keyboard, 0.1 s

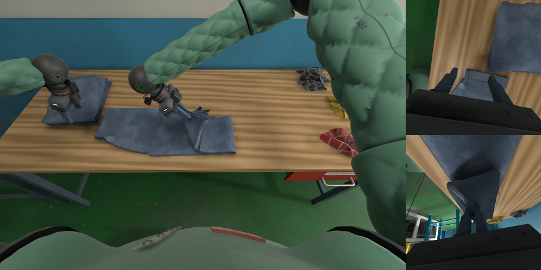R -59 510 459, 62 78 -1, 0 0 100, 10. L -527 523 478, -26 97 0, 0 0 100, 70. Base. Head 0 54. Camera 1495, 0 82 58, 100 0 0

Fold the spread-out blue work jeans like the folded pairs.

R> a10 f17 w1 l2 x5
